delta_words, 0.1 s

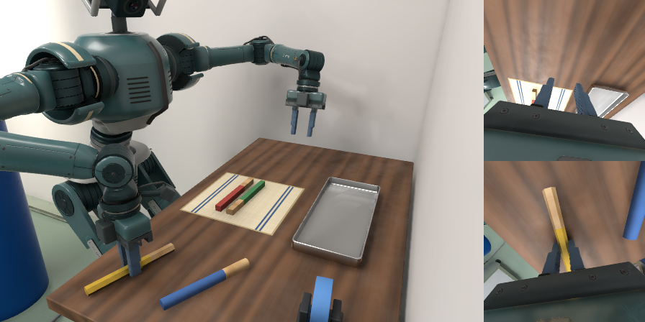R -210 445 532, 1 100 0, 70 0 -71, 17. L 182 337 1013, -11 97 -23, 90 -1 -44, 40. Base. Camera 460, 0 39 92, 100 0 0

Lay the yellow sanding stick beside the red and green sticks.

R right 5 up 26 away 8 ccw 1 close 17 B500500500
